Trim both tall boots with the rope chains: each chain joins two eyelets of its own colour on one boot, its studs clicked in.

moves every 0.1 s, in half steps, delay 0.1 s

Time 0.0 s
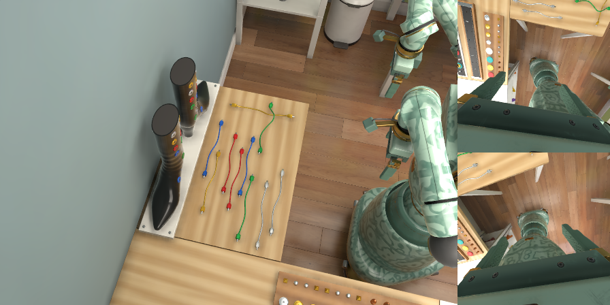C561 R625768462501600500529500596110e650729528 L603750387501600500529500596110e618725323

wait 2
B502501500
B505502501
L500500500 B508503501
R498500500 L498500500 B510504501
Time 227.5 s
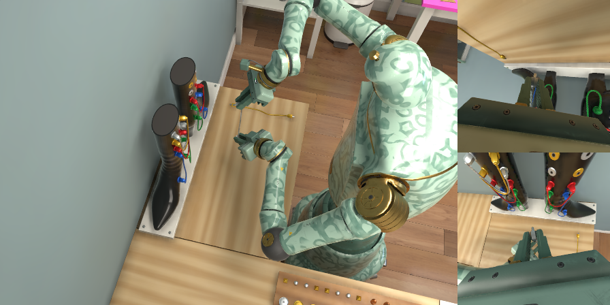C561 R512788452443582492488501599014e566743525 L514841456446557562425501434012e538808349

hold
hold
hold
hold
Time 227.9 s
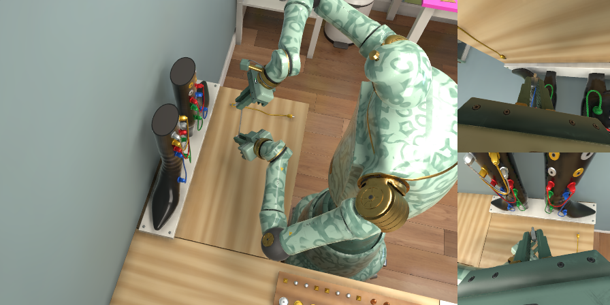C561 R512788452443582492488501599014e566743525 L514841456446557562425501434012e538808349

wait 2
R500498502500504500500 L497492495506494493500
R495498505500508502500 L492482490512486482500
R489500506500512502500 L483466482522474466500
R484502509500516500500 L475450474531464452500
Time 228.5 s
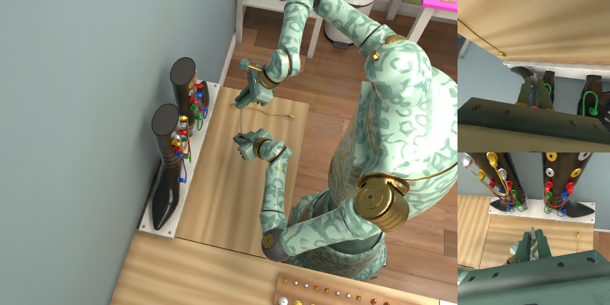C561 R511788453443582494491501600014e566743525 L513840455447558562429509430012e539808348

R481502512502520500500 L471442471535456442500
R479500514502522502500 L468438468536450436500
R479500514500524502500 L468436468537446434500
R479500514500524500500 L470434469536444436500
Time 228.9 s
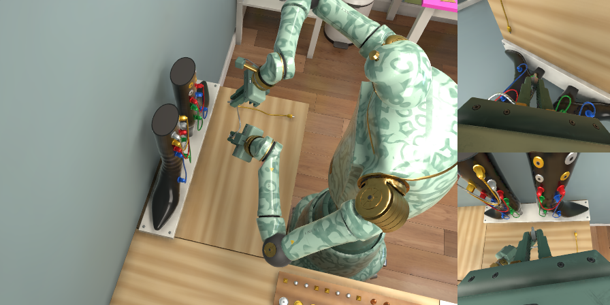C561 R506788456442581504507501600014e563740521 L506826447454565561475556421012e539808344

R479500514500522500500 L470436469534442438500
R479500514500522502500 L470438469532442437500
R479500514502524502500 L470436469530440437500
R479500514502524502500 L470436467528440437500
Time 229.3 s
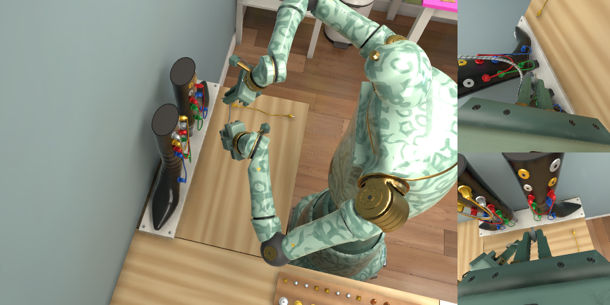C561 R502789459443581512523501597014e562739518 L500814441459570559531571437012e537806345

R479500514500522500500 L470436467526438438500
R479500514500522500500 L472438469523436440500
R478500516502522502500 L471436471523434442500
R479502514502522502500 L471434471521434443500
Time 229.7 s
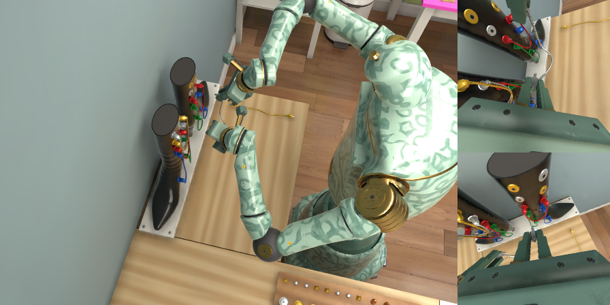C561 R497789462446581523540501592014e559737514 L493800434467576556582553478012e531798346

R479500512500522500500 L474436470518436445500
R481500512500522500500 L477442473517438449500
R486500509500516502500 L482452480513448458500
R490498506500510502500 L487468485508464473500
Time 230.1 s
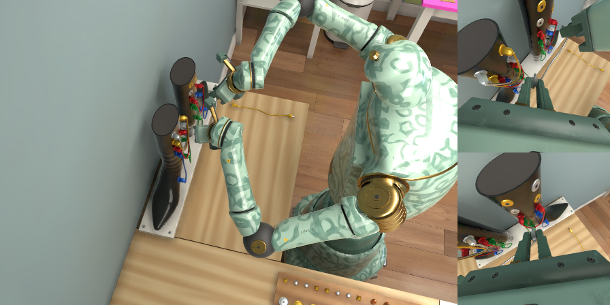C561 R492790465451581532555501584014e556736509 L487786428473581553595514528012e524784345

R495498505500506500500 L493482492505482487500
hold
L500498500500498498500
hold
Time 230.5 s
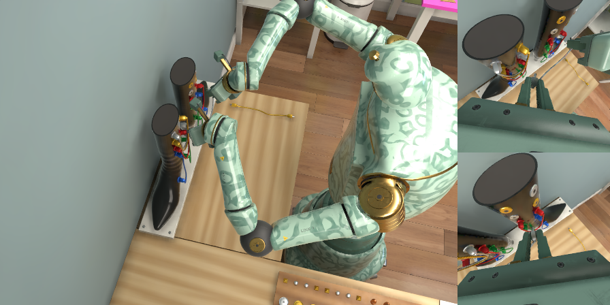C561 R490789466452581534559501581014e556736507 L485782426475582551590500544012e523779344

hold
hold
hold
hold
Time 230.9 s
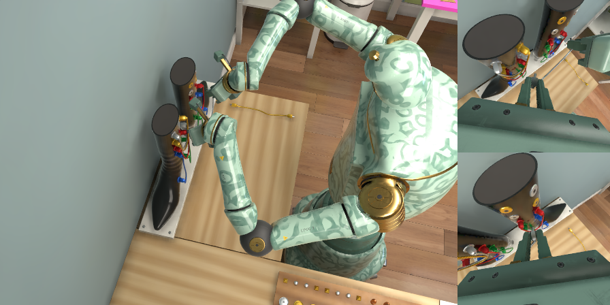C561 R490789466452581534559501581014e556736507 L485782426475582551589499545012e522778344

hold
hold
R487502493
R472504488
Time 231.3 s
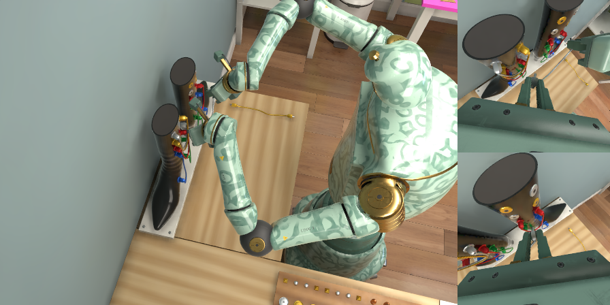C561 R490789466452581534559501581014e556736507 L485782426475582551589500545012e522778344

R459506483
R452506483
R460502493
R474498505
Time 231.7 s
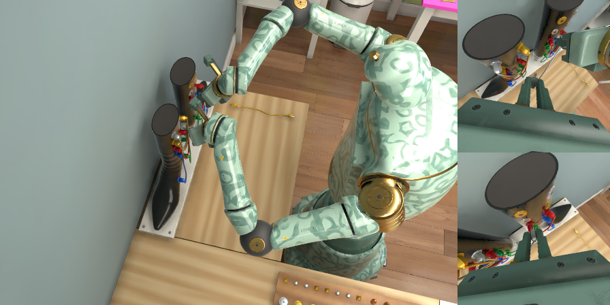C561 R482791463453581535559500580014e552739501 L485782426475582551589500545012e522778344

R483498511
R490498510
hold
R494498507
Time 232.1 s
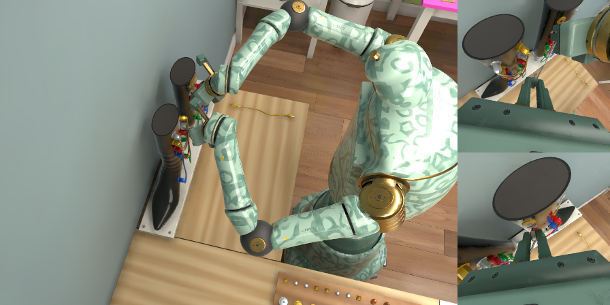C561 R478791463452581534559501581014e551741499 L485782426475582551589500545012e522778344

hold
R494498507
hold
hold
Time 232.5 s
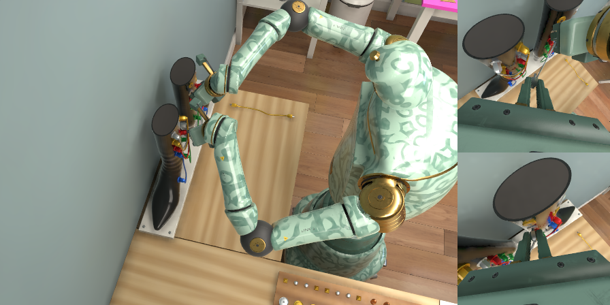C561 R478791463452581534559501581014e551741499 L485782426475582551589500545012e522778344

hold
R494498507502500502510
R494498507502500502504
hold
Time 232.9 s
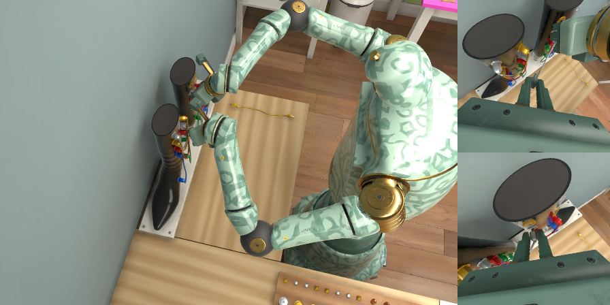C561 R477791464452581534559501581024e551741500 L485782426475582551589500545012e522778344

hold
hold
hold
R504500499
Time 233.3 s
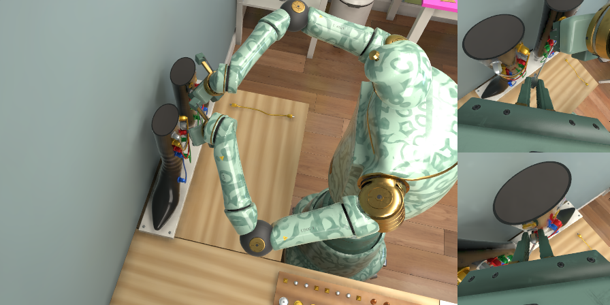C561 R477791464452581534559501581018e551741500 L485782426475582551589500545012e522778344

R519504488
R532508474
R530508476
R517504487
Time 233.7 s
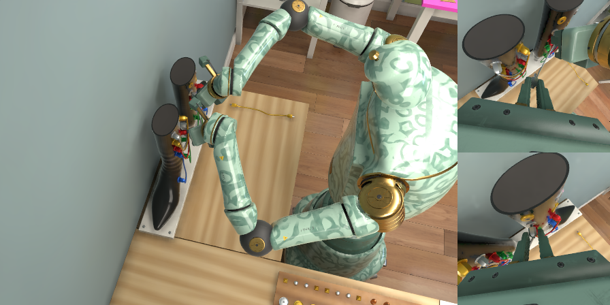C561 R480792462452581534559501581018e551740500 L485782426475582551589499545012e522778344

R505502495
hold
hold
hold
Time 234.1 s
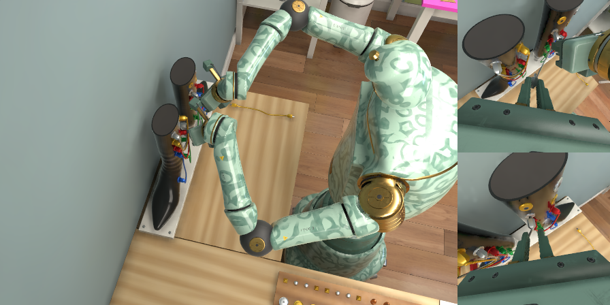C561 R482793460452581534559501581018e551740499 L485782426475582551589499545012e522778344

R502498500
hold
hold
R502498500500500500489
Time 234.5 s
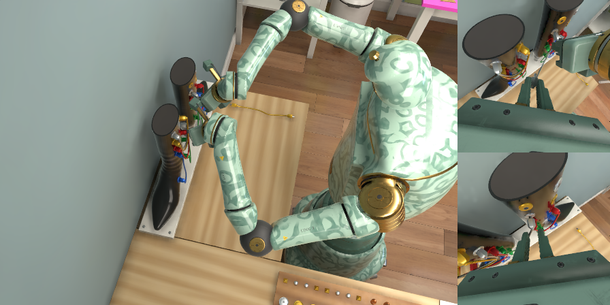C561 R482793460452581534559501581018e551740499 L485782426475582551589500545012e522778344

hold
hold
hold
R498500500
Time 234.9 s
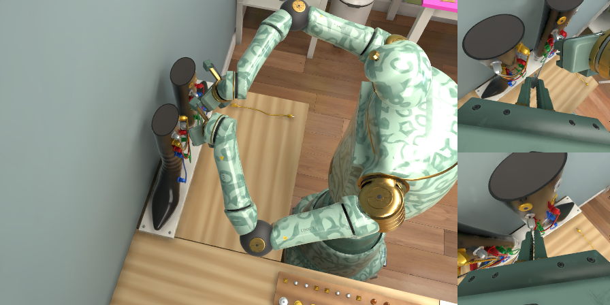C561 R482793460452581534559501581004e551740499 L485782426475582551589500545012e522778344

R495500505
R490498510
R482496517
R476494524
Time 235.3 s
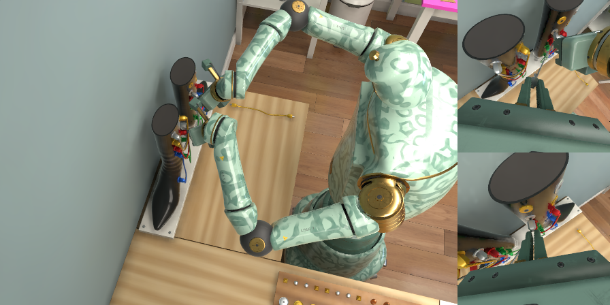C561 R481793460452581534559501581004e551740499 L485782426475582551589500545012e522778344

R473496529
R475500529
R483500521
R486502515
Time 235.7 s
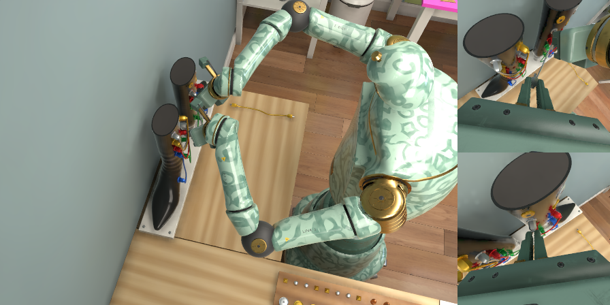C561 R480792461453582532558501581005e551741500 L486781425475582551589500545012e523778344

R492504510
R496502509 L497502503
R496502509503502503500
hold
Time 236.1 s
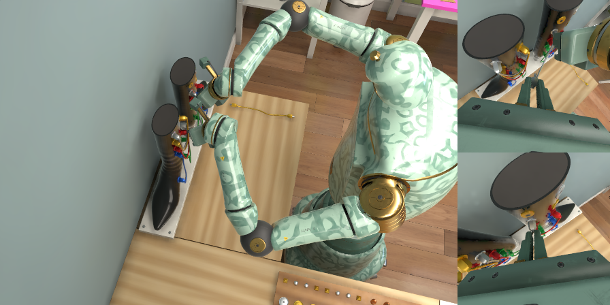C561 R480792461452581533559501581005e551741500 L485782426475582551589500545012e522778344

hold
hold
hold
hold
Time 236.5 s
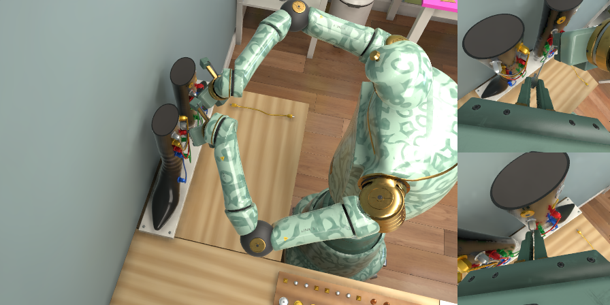C561 R480792461452581534559501581005e551741499 L485782426475582551589500545012e522778344

hold
hold
hold
hold
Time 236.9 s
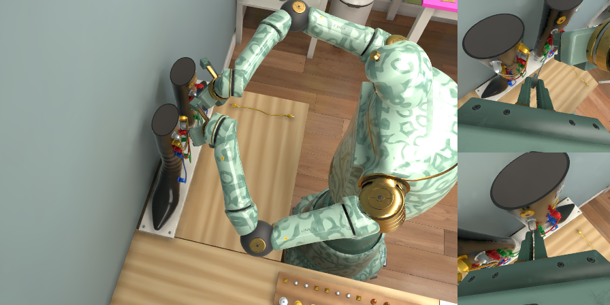C561 R480792461452581534559501581005e551741499 L485782426475582551589500545012e522778344

hold
hold
hold
hold
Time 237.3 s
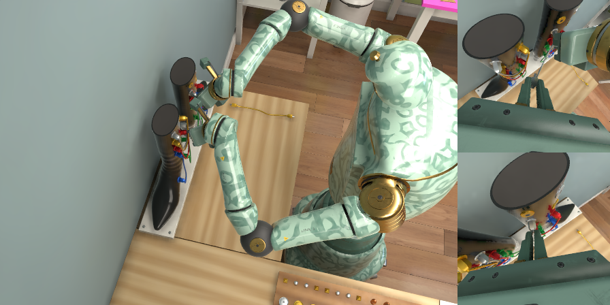C561 R480792461452581534559501581005e551741499 L485782426475582551589500545012e522778344

R494502507502500500529
hold
hold
hold
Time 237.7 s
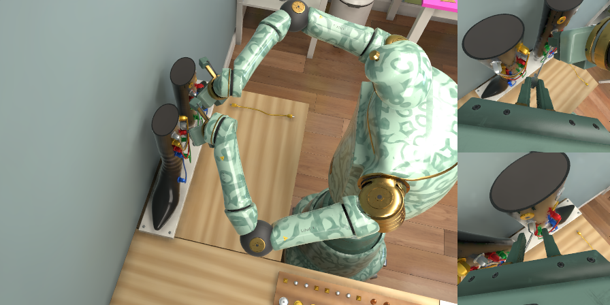C561 R479793462452581534559501581034e551741499 L485782426475582551589500545012e522778344

hold
hold
hold
R507496497
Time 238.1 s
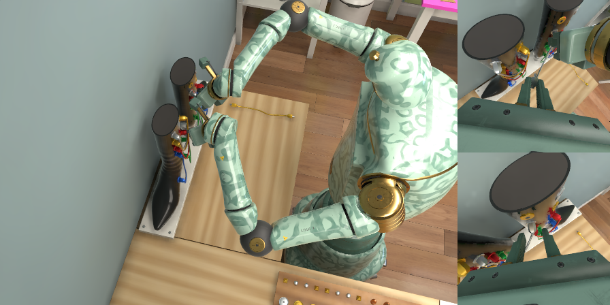C561 R479792462452581535559500581034e551741499 L485782426475582551589500545012e522778344

R516494491
R529498488
R541504489500498500500
R546524506498492500500 L502500509502494498500
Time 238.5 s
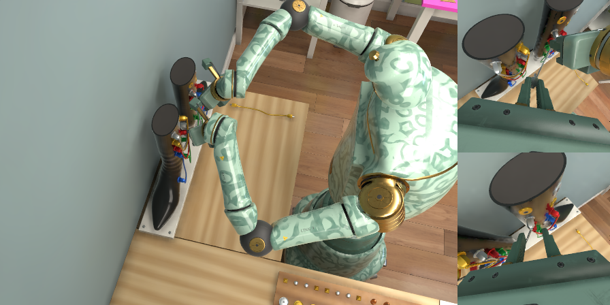C561 R483792461452581535559500581034e552740500 L485782426475582551589499545012e522778344

R546552533498488500500 L505500524505482497500
R543572555500484500500 L509502551510462494500e498506538
R539582566500482498500 L513502581517442489500e496504565
R538586568498482498500 L519504602521426488500e495498587
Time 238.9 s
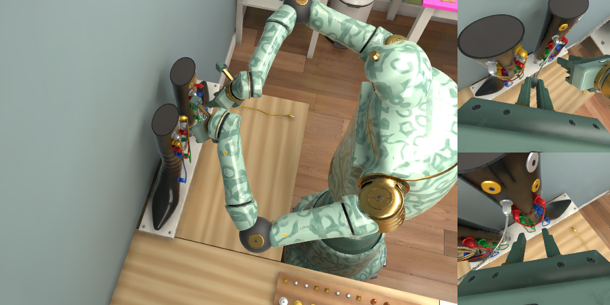C561 R492802467449580530552501586034e556744512 L486782432469581550581495558012e522779348

R540590568498482498500 L518504613527416488500e501492607
R540586570500482500500 L519504617531414490500e512488621
R540586570500482500500 L519504617530414492500e524484634
R540588568500482498500 L518504604528424496500
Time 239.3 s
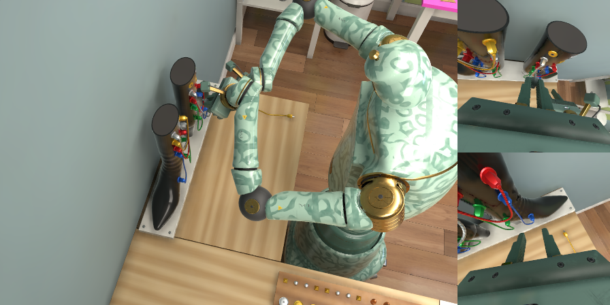C561 R500821482446581522539501592034e567757528 L489784455449576540533475591012e523777371

R538588570500482498500 L513502583525442499500
R535586565498482500500 L507500551516462500500
R534588559498484500500e553532528 L505498522508482500500
R527578545500488500500 L503498507504494501500
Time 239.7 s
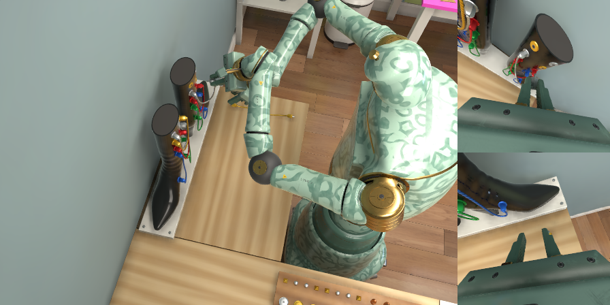C561 R508841497444582514526501596034e582767539 L492785474436572526491459591012e530774393

R517564526500492500500 L500500500
R509544514500496500500
R503518505
R502504500
